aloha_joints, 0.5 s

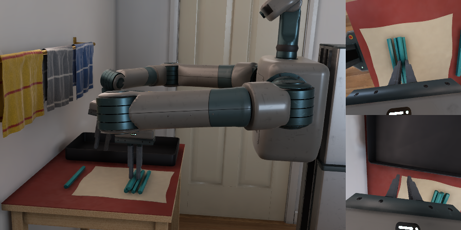R joints 86 32 -87 95 78 -87 -27, 681 -152 78, 17 0 -98, -98 0 -17, 27. L joints 87 16 -97 107 85 -84 1, 522 -10 30, 0 0 -100, 100 0 0, 13. Torso joints 619. Base. Camera 272 1220 539, 10 -97 -23, -99 -11 3
[1.523, 0.277, -1.686, 1.859, 1.486, -1.459, 0.020, 0.10, 1.502, 0.554, -1.517, 1.661, 1.354, -1.514, -0.467, 0.21, 0.619, 0.000, 0.000, 0.000]

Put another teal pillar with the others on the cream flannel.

[1.520, 0.277, -1.687, 1.858, 1.482, -1.457, 0.020, 0.07, 1.502, 0.554, -1.517, 1.661, 1.354, -1.514, -0.467, 0.21, 0.619, 0.000, 0.000, 0.000]
